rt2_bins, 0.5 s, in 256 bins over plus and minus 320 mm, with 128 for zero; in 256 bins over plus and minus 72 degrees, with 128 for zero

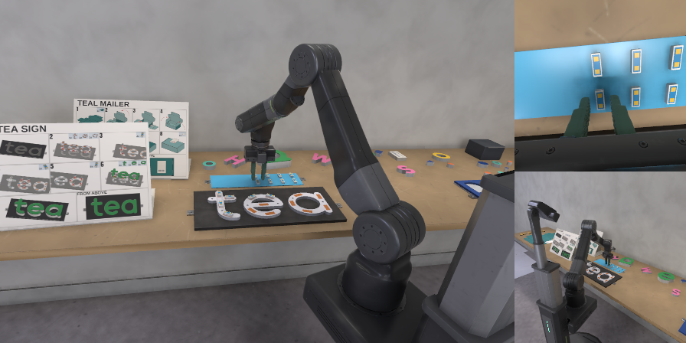R 639 39 31, -1 0 -100, -26 -96 0, 27. Base. Camera -325 547 586, 80 -42 -44, -43 -90 6

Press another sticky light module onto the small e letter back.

0 128 128 124 128 127 128 255 128 128 128
